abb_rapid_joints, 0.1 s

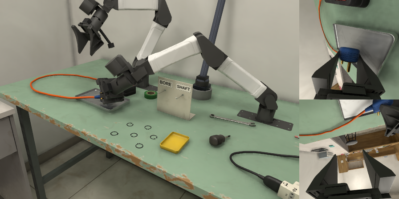R joints -46 -25 116 51 56 -32, 300 -439 200, 76 1 -65, 1 100 3, 75. L joints 56 56 60 13 65 56, 327 -284 42, 4 -81 -58, 23 57 -79, 53. Camera 1014 400 458, -75 -52 -41, -57 82 2
T_ROB_R: MoveAbsJ [-45.6,-25.4,115.8,50.8,56.5,-32.4], vmax, fine, tool0;
T_ROB_R: g_MoveTo 75.0;
T_ROB_L: MoveAbsJ [56.1,56.0,60.5,13.2,65.3,55.7], vmax, fine, tool0;
T_ROB_L: g_MoveTo 52.7;

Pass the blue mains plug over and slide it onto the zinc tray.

T_ROB_L: g_MoveTo 47.9;
